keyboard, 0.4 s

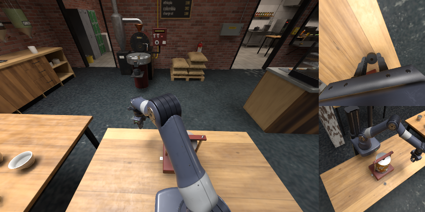R -137 630 520, -1 100 0, 22 0 98, 31. Base. Camera 814, 0 64 77, 100 0 0

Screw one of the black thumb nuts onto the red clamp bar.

> d57 r85 s53 q33 x31
